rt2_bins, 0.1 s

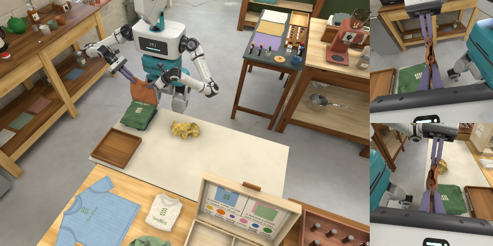R 346 -53 1033, 5 76 -65, 100 -9 -3, 8. L 358 59 1033, -8 -76 -64, -100 9 3, 7. Base. Camera 1338 684 2018, -60 -23 -76, -36 93 0

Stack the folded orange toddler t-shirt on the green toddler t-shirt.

0 132 128 126 129 133 129 243 131 128 126 129 132 129 244 128 128 128
